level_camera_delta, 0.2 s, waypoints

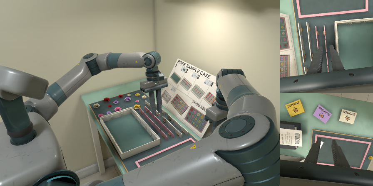R 264 555 583, 0 100 0, -89 0 -46, 34. L 56 594 864, 8 98 -18, -86 -3 -50, 22. Base. Camera 727, -2 49 87, 100 5 0

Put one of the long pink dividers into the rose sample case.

R500500500 L490506520509503503500 B500500500
